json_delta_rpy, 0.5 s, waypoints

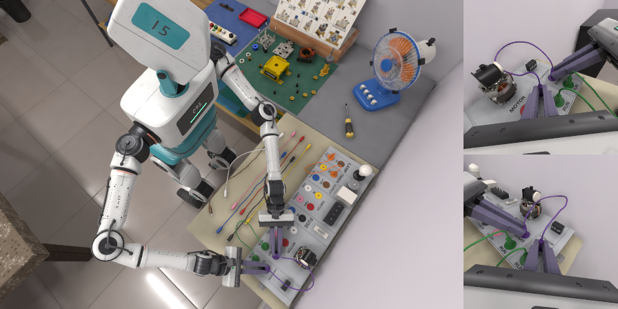R 627 -317 51, 73 39 -56, 47 -88 0, 12. L 637 -239 51, 46 -69 -57, -83 -56 1, 12. Base. Camera 564 -332 1096, -26 31 -91, 84 54 -6

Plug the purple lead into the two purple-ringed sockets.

{"right": {"position": {"x": 0.0, "y": 0.0, "z": 1.0}, "grip": 0.21}, "left": {"position": {"x": -0.1, "y": 0.0, "z": 0.9}, "rotation": {"roll": -0.1, "pitch": -0.5, "yaw": 0.0}, "grip": 0.21}}
